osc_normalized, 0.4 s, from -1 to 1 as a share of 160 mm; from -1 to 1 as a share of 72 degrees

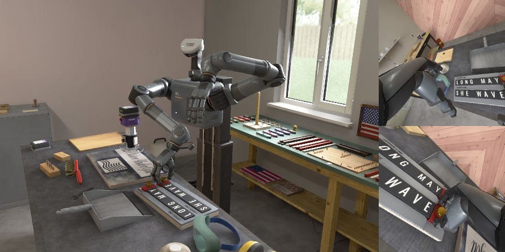R 457 228 52, 0 0 -100, 100 -8 0, 42, tips 17 18 123, 26 76 125, 6 75 124, -13 41 63. L 427 413 374, 0 0 -100, -90 -43 -1, 96, tips 17 13 122, 29 -106 123, 6 -107 125, -18 -107 121. Base. Camera 1280 1309 674, -65 -72 -27, -74 67 1

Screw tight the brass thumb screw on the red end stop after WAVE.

[0.000, -0.002, 0.056, 0.000, 0.000, 0.000, 0.12, 0.000, 0.000, 0.000, 0.000, 0.000, 0.000, 0.000, 0.000, 0.000, 0.000, -0.002, 0.007, 0.000, 0.000, 0.000, 0.000, 0.000, 0.000, -1.00, 0.000, 0.000, 0.000, 0.000, 0.000, 0.000, 0.000, 0.000, 0.000, 0.000, 0.000, 0.000, 0.000, 0.000, 0.000]
